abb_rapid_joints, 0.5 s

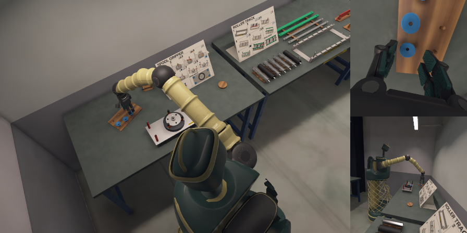R joints 115 3 15 68 -20 -50 -71, 932 -137 932, 1 -1 -100, 100 -3 1, 55. Torso joints 708. Base. Camera -115 219 2289, 45 -33 -83, -70 -71 -11
MoveAbsJ [115.5,2.7,15.0,68.2,-20.0,-49.5,-71.2], vmax, fine, tool0;
g_MoveTo 54.6;
Set_torso [707.5];
Set_base [0.0,0.0,0.0];

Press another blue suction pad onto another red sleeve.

MoveAbsJ [112.5,2.5,14.6,67.7,-20.4,-47.1,-71.0], vmax, fine, tool0;
